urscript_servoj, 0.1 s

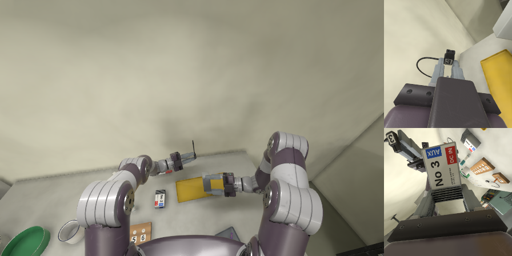R joints 22 39 31 111 -103 -75 -54, 366 -86 269, 15 96 -25, -63 -10 -77, 60. L joints 1 41 69 43 -71 -78 -28, 546 -10 254, 39 -92 -4, -55 -20 -81, 21. Torso joints 880. Base. Camera 28 -2 915, 76 -1 -65, -1 -100 0
servoj([0.3858, 0.6894, 0.5380, 1.9338, -1.7968, -1.3141, -0.9454]) # right
rq_move(93) # right
servoj([0.0180, 0.7132, 1.2041, 0.7426, -1.2473, -1.3667, -0.4969]) # left
rq_move(199) # left
set_torso([0.880])
set_base([0.000, 0.000, 0.0000])

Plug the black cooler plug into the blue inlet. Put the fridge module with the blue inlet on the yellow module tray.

servoj([0.3706, 0.7350, 0.5362, 1.8854, -1.8211, -1.3713, -0.9691]) # right
rq_move(121) # right
servoj([-0.0057, 0.9124, 1.0535, 0.6118, -1.4058, -1.4862, -0.3894]) # left
rq_move(255) # left
set_base([0.000, 0.000, 0.0001])
